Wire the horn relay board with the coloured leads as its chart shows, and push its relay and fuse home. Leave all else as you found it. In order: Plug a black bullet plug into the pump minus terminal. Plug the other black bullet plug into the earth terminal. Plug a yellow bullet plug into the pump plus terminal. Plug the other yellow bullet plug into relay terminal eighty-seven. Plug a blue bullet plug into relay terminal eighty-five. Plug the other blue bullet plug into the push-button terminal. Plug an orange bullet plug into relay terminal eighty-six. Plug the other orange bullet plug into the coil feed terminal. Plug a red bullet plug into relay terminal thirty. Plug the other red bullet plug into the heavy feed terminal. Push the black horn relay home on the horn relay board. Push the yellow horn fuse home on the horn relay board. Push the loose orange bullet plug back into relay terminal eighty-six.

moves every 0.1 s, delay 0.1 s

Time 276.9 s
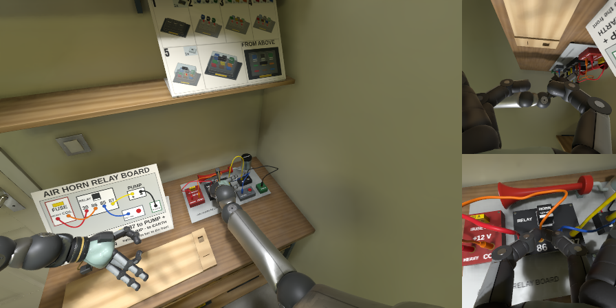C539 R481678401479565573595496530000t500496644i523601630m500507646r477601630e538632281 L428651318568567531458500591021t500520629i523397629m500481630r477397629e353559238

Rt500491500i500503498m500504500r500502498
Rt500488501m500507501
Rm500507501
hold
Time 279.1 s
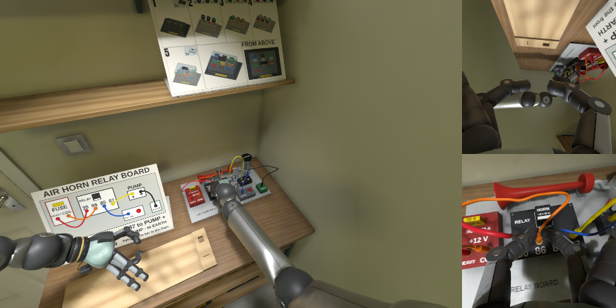C539 R481679403479567572595498530003t500489645i523602629m500509648r477602629e537630282 L428651318568567531458500591021t500520629i523397629m500481630r477397629e353559238

Rt500519491i500494505m500473484r500494505
Rt500521490i500494505m500470482r500494505
Rt500520490i500494505m500470482r500494505
R500498498i500494505m500470481r500494505
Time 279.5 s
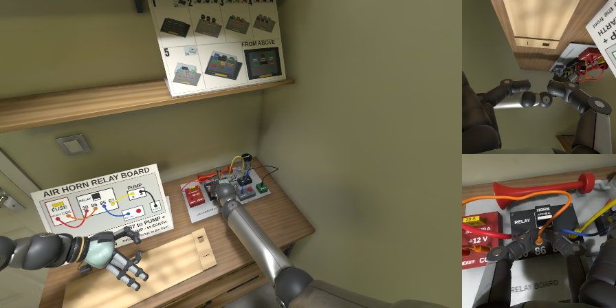C539 R481679403480567571595497530000t500491644i523598633m500507647r477598634e537630282 L428651318568567531458500591021t500520629i523397629m500481630r477397629e353559238

Rt500520490i500493505r500493505
Rt500520489i500493505m500469480
hold
Rt500520489i500496503r500496503
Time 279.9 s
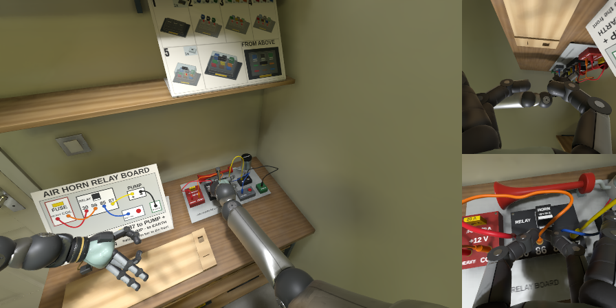C539 R481679402480567572595497530000t500494643i523590639m500502645r477590639e537630282 L428651318568567531458500591021t500520629i523397629m500481630r477397629e353559237

Rm500474483r500495503
R502500498t500512494i500499501m500481489
R502500497t500507497m500488494r500499501
R502501497i500501499r500499501
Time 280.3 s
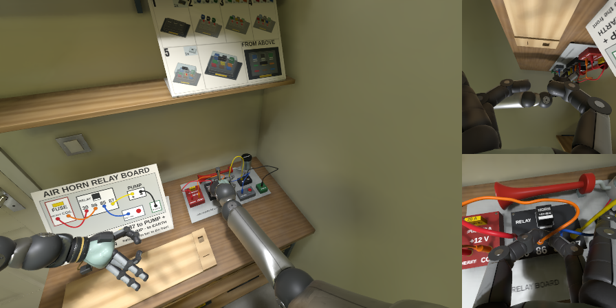C539 R481679402479567572595497530000t500494643i523587641m500503645r477585642e537630282 L428651318568567531458500591021t500520629i523397629m500481630r477397629e353559237

R502502497t500508496m500485492
R502503497t500510495m500482490r500501499
R502504497t500512494m500479488r500503498
R502506497t500515492i500504497m500476485
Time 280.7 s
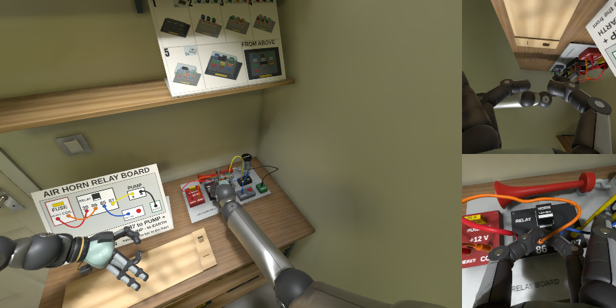C539 R481680402479566572595497530000t500494643i523584643m500504646r477585643e537631282 L428651318568567531458500591021t500520629i523397629m500481630r477397629e353559238

R502507498t500516491m500474483
R503508497t500518490m500472481
R503509497
R503509497m500471481
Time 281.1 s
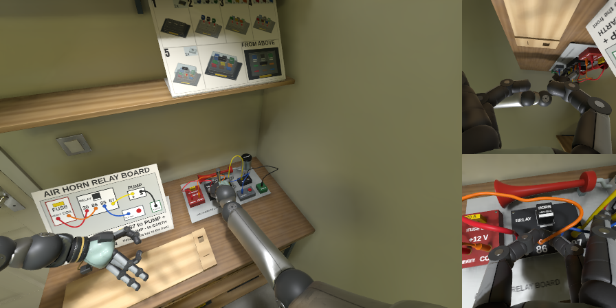C539 R481681402479566572595497530000t500494643i523584643m500504646r477586642e537631282 L428651318568567531458500591021t500520629i523397629m500481630r477397629e353559238

R503507497
hold
R504505496
R504506496
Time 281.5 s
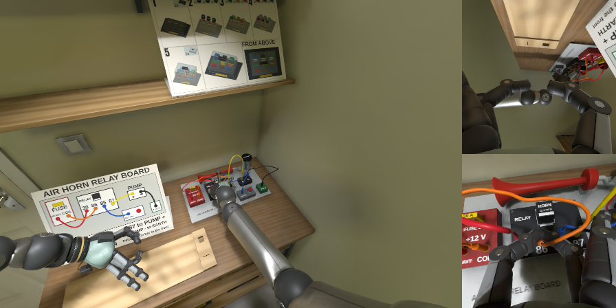C539 R481682402479566572595497530000t500495643i523584643m500504646r477586642e537631282 L428651318568567531458500591021t500520629i523397629m500481630r477397629e353559238

hold
hold
R503503497i500503498r500503498
R502501498t500513493i500507496m500475484r500504497
R502500498t500501498i500513491m500491493r500508494
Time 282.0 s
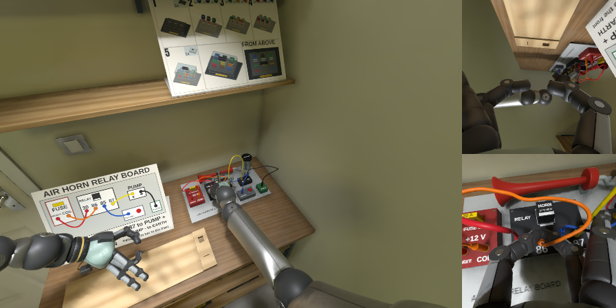C539 R481682402479566572595497530000t500495643i523584643m500505646r477586642e537631282 L428651318568567531458500591021t500520629i523397629m500481630r477397629e353559238

R502499499t500490501i500513491m500507499r500514489
Rt500488502i500515488m500510500
R501499498i500511491r500511491
R501499497t500492502m500507501r500507494
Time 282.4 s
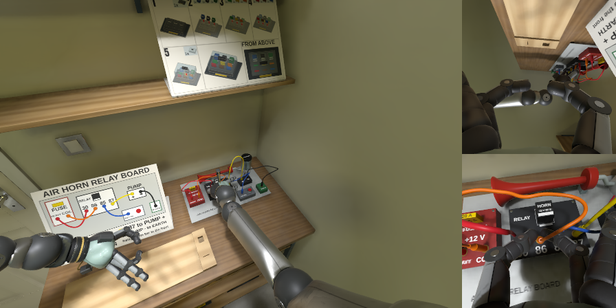C539 R481682402480567571595497530007t500487644i523596635m500512646r477594636e536630282 L428651318568567531458500591021t500520629i523397629m500481630r477397629e353559237

Rt500494501i500506494m500505500r500505496
R500499498t500494501i500503497m500504500
R500498497t500494501
Ri500503497m500503501r500504497
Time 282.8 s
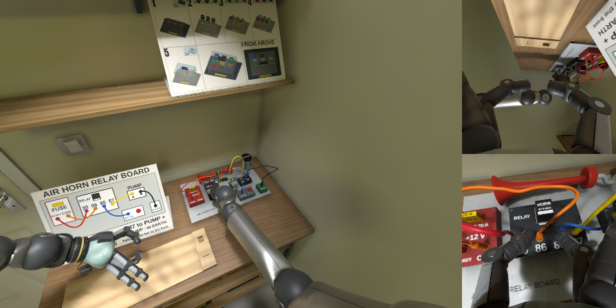C539 R481682402480567571595497530013t500484644i523601631m500516646r477597634e536631282 L428651318568567531458500591021t500520629i523397629m500481630r477397629e353559238

Rt500494502m500501501r500504496
Rm500499501r500504496
hold
Rt500496501i500503498m500499500
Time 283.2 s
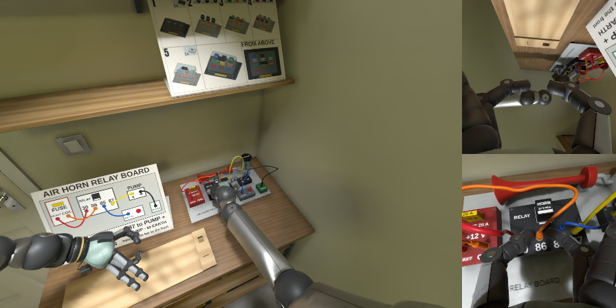C539 R481682401480567571595497530017t500483645i523600631m500517647r477600631e536631281 L428651318568567531458500591021t500520629i523397629m500481630r477397629e353559238

Rt500503501m500496500
R500500499t500504500m500494499
Rt500505500
Rt500505500m500499500
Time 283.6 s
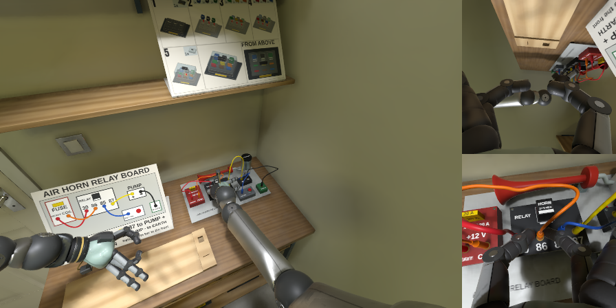C539 R481682401479567571595497530012t500485645i523602630m500515647r477602629e536631281 L428651318568567531458500591021t500520629i523397629m500481630r477397629e353559238

R501499499t500505500
Rt500501500m500496499
Rt500508496i500497503m500483493r500497503
Rt500515492i500494505m500472486r500495504
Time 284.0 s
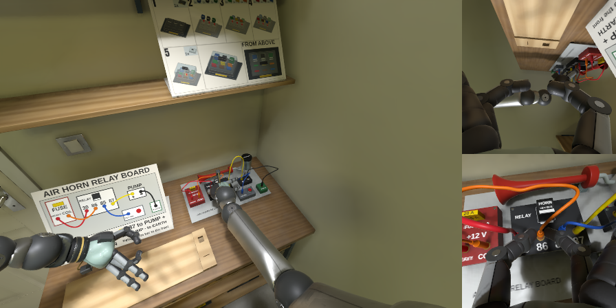C539 R481682401479567571595497530008t500488645i523603629m500514647r477602629e537631281 L428651318568567531458500591021t500520629i523397629m500481630r477397629e353559238

Rt500519489m500468481r500494505
Ri500494505m500470482r500494505
R501498499499500500500t500519490i500494505m500469482r500494505
R501498499497500499500i500493505r500493505
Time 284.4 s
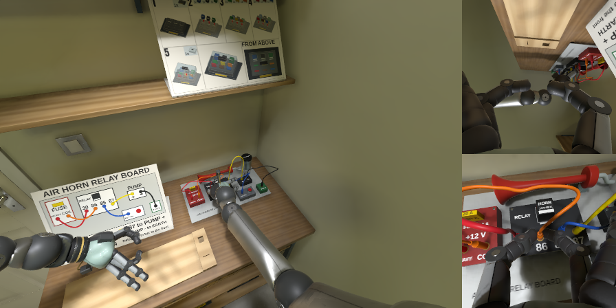C539 R481682401480567571595497530004t500489644i523597634m500512646r477597634e537631281 L428651318568567531458500591021t500520629i523397629m500481630r477397629e353559237

R501497500496500499500t500518491i500493505m500470483r500493505
R501496500497500499500t500512495m500478490r500493504
R500495499t500508497i500494503m500484494r500493504
R500494499t500509496i500496503m500483492r500493504
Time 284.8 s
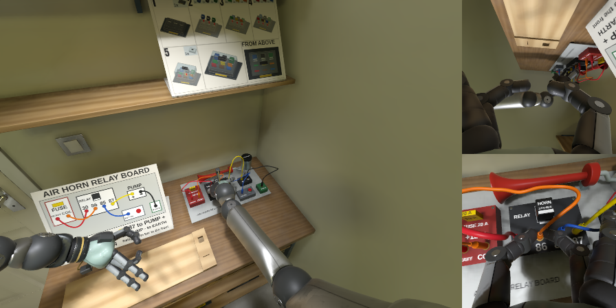C539 R481682401481571568595497530005t500489644i523589640m500512647r477588640e536630283 L428651318568567531458500591021t500520629i523397629m500481630r477397629e353559237

R501493499i500496502m500482492r500493504
R501492499t500512495i500496502m500479490r500494503
R501493498t500514493i500502499m500477488
R501496497t500516492m500477487
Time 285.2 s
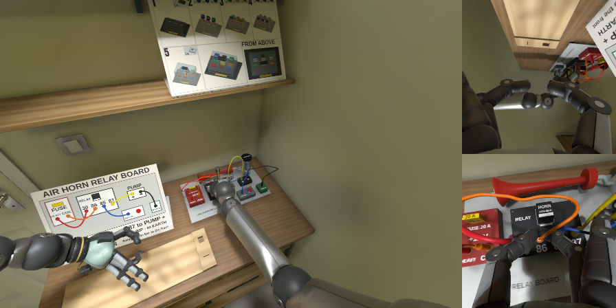C539 R481680402481570568595497530000t500490644i523583643m500508646r477581644e536630283 L428651318568567531458500591021t500520629i523397629m500481630r477397629e353559237

R502498497t500515492m500478487r500498501
R502497497t500496502i500508494m500505503r500505497
R502498497i500516487m500502503r500523484
Rm500499502
